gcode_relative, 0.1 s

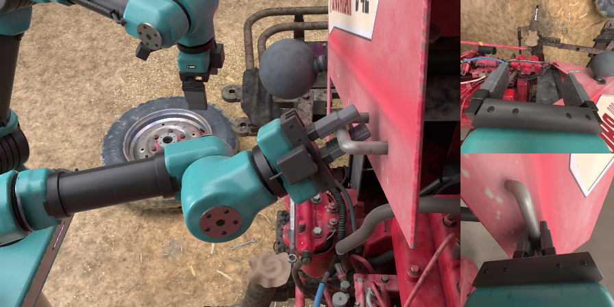R 860 -128 1505, 83 35 42, -54 41 73, 14. L 580 210 1254, 0 0 -100, 0 100 0, 94. Camera 836 -598 1972, -18 65 -74, 98 17 -9

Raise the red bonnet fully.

T1 G91 G1 X-1.5 Y15.5 Z10.3 A-0.7 B0.0 C0.0 S0.3
